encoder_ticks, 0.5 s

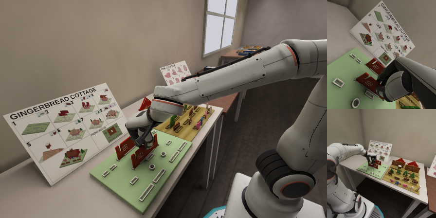R joints -28 -14 124 -57 53 38, 523 130 77, 7 -21 -97, 100 -4 8, 1, tips 21 54 176, 34 75 178, 9 77 178, -14 61 79, -31 60 72. Torso joints 333. Base. Camera 177 470 482, 51 -73 -46, -83 -56 -5
1724,1893,3453,1401,2650,2476,1,21,54,176,34,75,178,9,77,178,-14,61,79,-31,60,72,333,0,0,2048

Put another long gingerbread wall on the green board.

1724,1892,3453,1402,2651,2474,6,21,51,177,34,78,179,9,80,178,-15,60,80,-31,60,72,333,0,0,2048
